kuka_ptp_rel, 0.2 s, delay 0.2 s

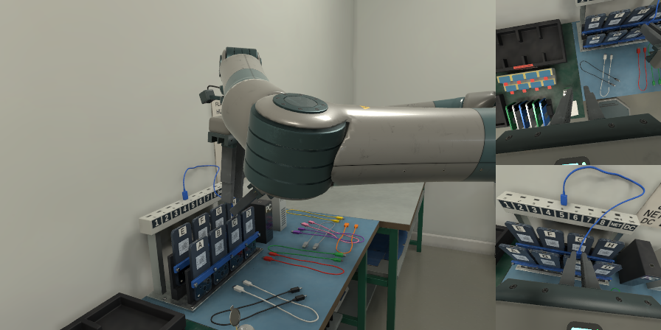R joints 86 13 -99 92 -144 74 -91, 783 25 202, 75 3 -66, 4 -100 0, 12. L joints 95 49 -75 104 -89 103 -126, 619 299 348, 14 0 -99, -1 -100 0, 27. Torso joints 703. Base. Camera 221 917 566, 49 -85 -21, -87 -49 -5

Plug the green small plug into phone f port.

R: PTP_REL {A1 -0.29, A2 -0.11, A3 -0.14, A4 -0.51, A5 -0.21, A6 -0.40, A7 -0.06}
R: GRIP(0.0)
L: PTP_REL {A1 -0.04, A2 -0.03, A3 -0.02, A4 -0.15, A5 -0.03, A6 -0.03, A7 -0.12}
